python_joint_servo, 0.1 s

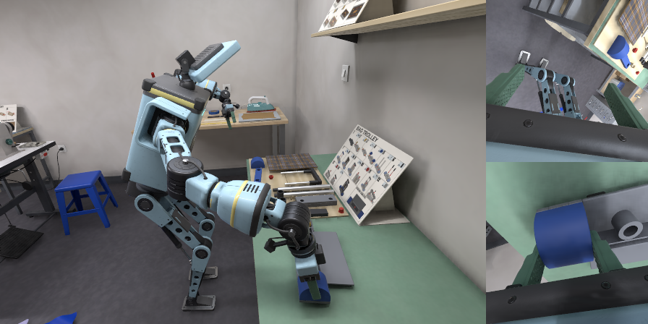R joints 85 73 -70 54 92 -63 -14, 496 -699 830, 25 -3 -97, 13 99 0, 57. L joints 70 121 -70 117 -37 58 -4, 275 482 957, 20 -55 -81, 29 -76 58, 110. Torso joints 420. Base. Camera 333 -1171 1403, 0 91 -40, 100 -3 -7
right.servo_j([1.477, 1.272, -1.217, 0.945, 1.607, -1.103, -0.243])
right.gripper.move(0.057)
left.servo_j([1.214, 2.120, -1.229, 2.044, -0.647, 1.008, -0.071])
left.gripper.move(0.110)
torso.move(0.420)
base.move(0.000, 0.000, 0.000)

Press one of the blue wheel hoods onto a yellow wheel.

right.servo_j([1.474, 1.276, -1.215, 0.950, 1.611, -1.099, -0.242])
right.gripper.move(0.047)
left.servo_j([1.215, 2.121, -1.227, 2.045, -0.646, 1.008, -0.069])
